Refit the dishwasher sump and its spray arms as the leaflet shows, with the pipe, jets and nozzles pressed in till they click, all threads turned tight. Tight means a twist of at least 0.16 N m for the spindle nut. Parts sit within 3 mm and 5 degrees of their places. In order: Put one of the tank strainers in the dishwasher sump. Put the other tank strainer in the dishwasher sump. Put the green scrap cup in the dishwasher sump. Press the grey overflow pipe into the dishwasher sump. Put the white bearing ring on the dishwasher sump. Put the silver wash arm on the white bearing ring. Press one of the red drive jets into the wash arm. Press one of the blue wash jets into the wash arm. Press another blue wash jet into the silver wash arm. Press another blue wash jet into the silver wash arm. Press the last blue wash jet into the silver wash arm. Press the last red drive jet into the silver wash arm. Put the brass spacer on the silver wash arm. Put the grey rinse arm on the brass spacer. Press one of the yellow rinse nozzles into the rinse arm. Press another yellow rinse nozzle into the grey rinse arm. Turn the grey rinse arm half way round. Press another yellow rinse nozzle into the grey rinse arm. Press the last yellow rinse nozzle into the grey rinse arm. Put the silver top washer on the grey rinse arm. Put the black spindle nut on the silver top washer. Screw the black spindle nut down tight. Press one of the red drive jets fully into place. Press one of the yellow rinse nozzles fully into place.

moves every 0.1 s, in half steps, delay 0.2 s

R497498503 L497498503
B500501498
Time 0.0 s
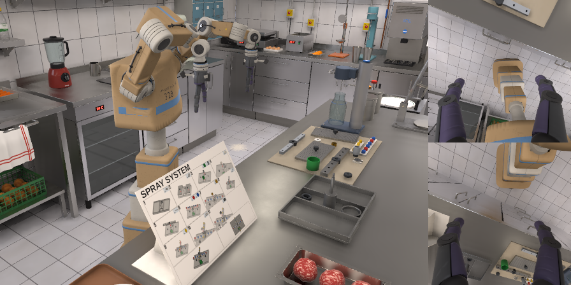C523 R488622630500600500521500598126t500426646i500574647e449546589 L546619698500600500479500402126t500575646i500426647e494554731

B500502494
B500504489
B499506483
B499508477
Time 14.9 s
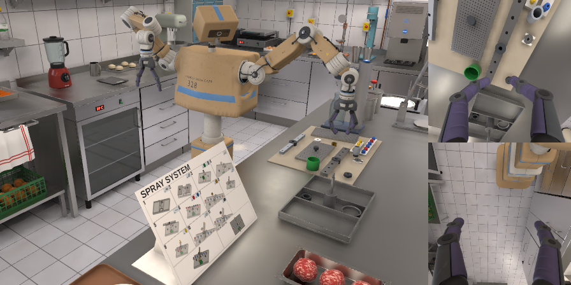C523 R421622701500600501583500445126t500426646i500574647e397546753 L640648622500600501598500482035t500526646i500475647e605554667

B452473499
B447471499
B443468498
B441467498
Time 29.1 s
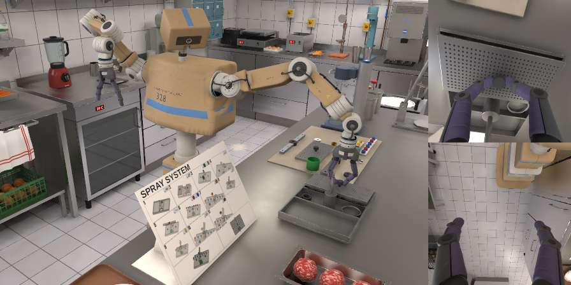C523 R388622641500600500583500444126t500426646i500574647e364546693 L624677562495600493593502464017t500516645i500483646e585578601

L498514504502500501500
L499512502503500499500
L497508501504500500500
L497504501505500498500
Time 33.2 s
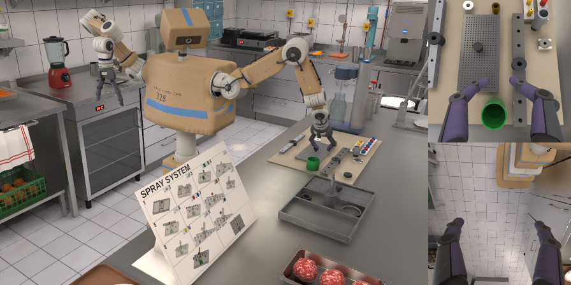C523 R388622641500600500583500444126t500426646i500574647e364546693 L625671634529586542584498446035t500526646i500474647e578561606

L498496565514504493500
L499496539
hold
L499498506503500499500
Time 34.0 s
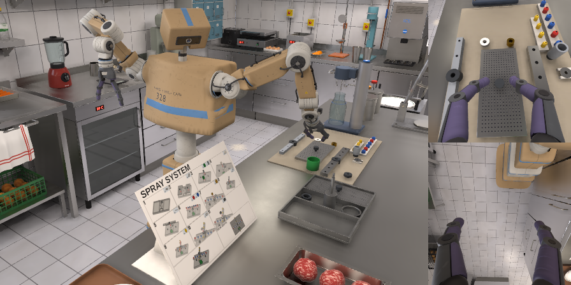C523 R388622641500600500583500444126t500426646i500574647e364546692 L625671656538576553581500442035t500526646i500474647e581566605

hold
hold
L499498502
hold
L499498502
L499498502
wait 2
L499512506
L501526509
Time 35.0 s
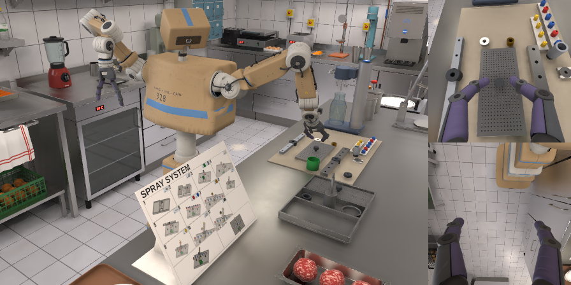C523 R388622641500600500583500444126t500426646i500574647e364546693 L625671655537576553581500442035t500526646i500474647e581566605

L501536507
L499534506500498500500
L498530504
L498524504
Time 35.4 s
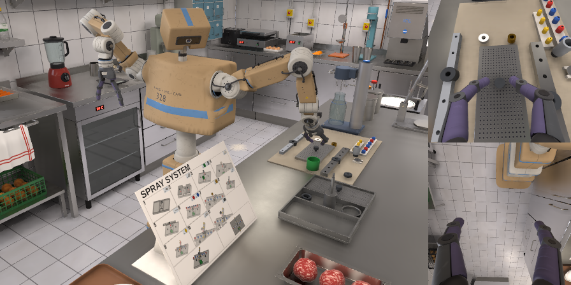C523 R388621641500600500583500444126t500426646i500574647e364546692 L625677656537576553582500442035t500526646i500474647e583570604

L499520502
L499518502
hold
L498502504
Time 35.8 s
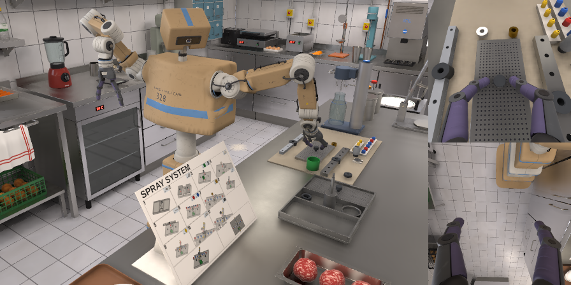C523 R388622641500600500583500444126t500426646i500574647e364546693 L625682657537576553582500443035t500526646i500474647e586576603

hold
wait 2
L499498502498500499500t500494500i500505500
L498498504
Lt500494500i500505500
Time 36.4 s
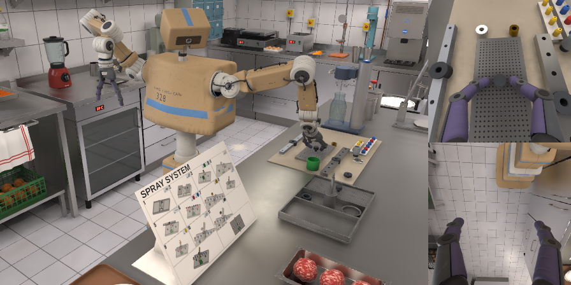C523 R388622641500600500583500444126t500426646i500574647e364546693 L625683657537576553582500443035t500526646i500474647e586578602

Lt500494500i500505500
Lt500499500i500505500
Li500505500
Lt500493497i500508497
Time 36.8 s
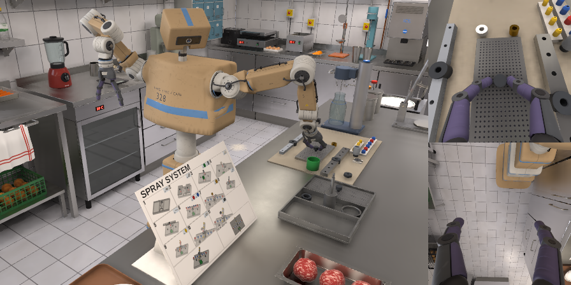C523 R388621641500600500583500444126t500426646i500574647e364546693 L625683657537577552582499443024t500520647i500480647e586578603

Lt500481492i500522490
Lt500473487i500534481
L501494503t500472485i500537478
L499476502t500473486
L500450500i500538478
L503420493t500476489i500535481
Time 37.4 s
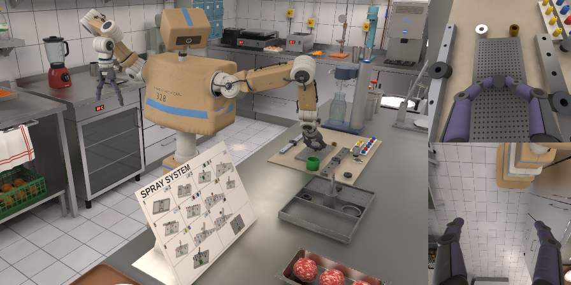C523 R388621641500600500583500444126t500426646i500574647e364546693 L625683657537577552582500443017t500516645i500482646e586578603

L508396477t500480491i500529485
L519396445t500478489i500533482
L530410415t500475487i500536479
L539430393t500474487i500538478
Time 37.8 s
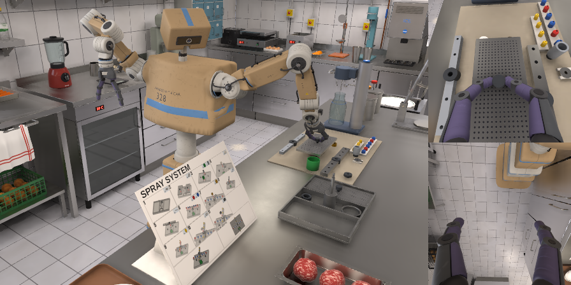C523 R388621641500600500583500444126t500426646i500574647e364546693 L626669654537577552582499443017t500516645i500482646e580564605

L543446384
L545454380
L546458378
L543458379
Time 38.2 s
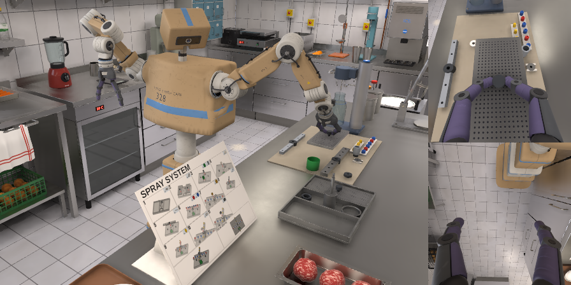C523 R388622641500600500583500444126t500426646i500574647e364546692 L633654633537577553582500443017t500516645i500482646e571557599

L539458378498502499500
L529462377497510503500
L511466377495518507500
L489470378493530512500
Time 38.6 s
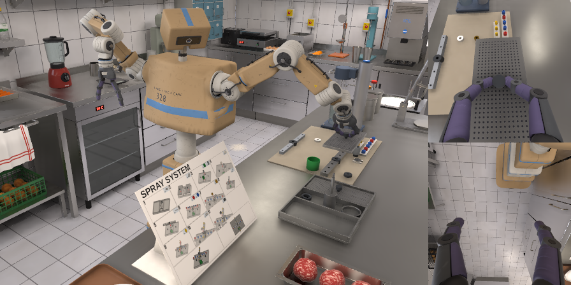C523 R388621641500600500583500444126t500426646i500574647e364546693 L642645607537577552582500443017t500516645i500482646e568562589

L469474380489542515500
L448478387489552515500
L435484394487560514500
L426490403488564512500
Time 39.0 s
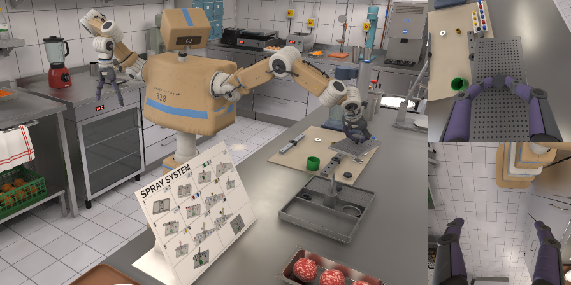C523 R388622641500600500583500444126t500426646i500574647e364546693 L641640580540582541569503427017t500516645i500482646e563564582

L424494413490564509500
L422494417490564502500
L422496419491564501500e479466524
L420496418493562497500e496476529
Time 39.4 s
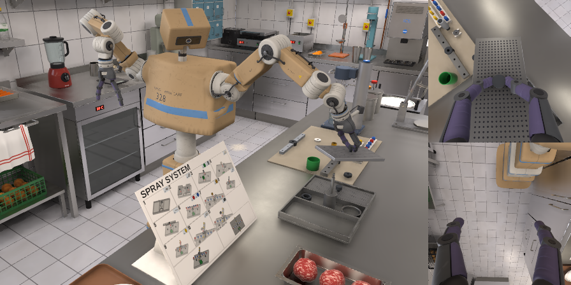C523 R388622641500600500583500444126t500426646i500574647e364546693 L626639558546587516530502405017t500516645i500482646e554554585

L424496419493562491500e507486525
L422496419493562486500e509494515
L423502421494560482500e515504504
L430532429495554481500e532530486
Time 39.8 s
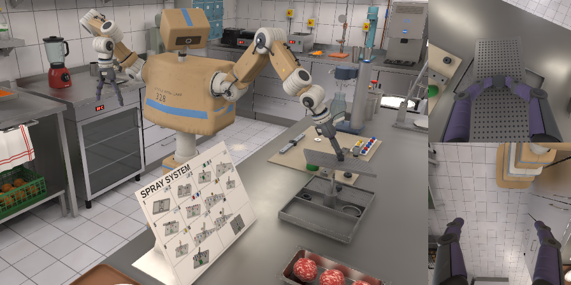C523 R388622641500600500583500444126t500426646i500574647e364546693 L610639539550586489484497401017t500516645i500482646e551548590

L443564441496544483500e548558468
L462592462497528488500e549574458
L485600485498512495500
L494600499498504499500
